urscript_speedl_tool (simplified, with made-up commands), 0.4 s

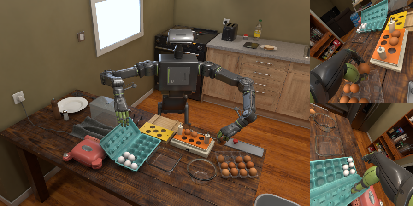R -177 854 1224, 1 100 0, 29 0 -96, 96, tips 15 -12 123, 21 106 124, 4 106 125, -13 107 122, -28 104 102. L 428 985 1189, -13 99 10, 95 9 30, 33, tips 15 -22 124, 24 -71 125, 6 -71 125, -10 -43 56, -22 -42 51. Base. Camera 1910, 0 52 86, 100 -1 0

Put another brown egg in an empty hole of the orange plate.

right: speedl(in_tool([0.001, 0.000, 0.000, 0.00, 0.00, 0.00]), a=5)
right: rq_move(0)
right: set_thumb([0.000, 0.000, 0.000])
right: set_index([0.000, 0.000, 0.000])
right: set_middle([0.000, 0.000, 0.000])
right: set_ring([0.000, 0.000, 0.000])
right: set_little([0.000, 0.000, 0.000])
left: speedl(in_tool([0.130, -0.057, -0.123, -0.06, -0.13, -0.08]), a=5)
left: rq_move(205)
left: set_thumb([0.000, 0.000, 0.000])
left: set_index([0.000, 0.000, 0.000])
left: set_middle([0.000, 0.000, 0.000])
left: set_ring([0.000, 0.000, 0.000])
left: set_little([0.000, 0.000, 0.000])
set_base([0.000, 0.000, 0.000])
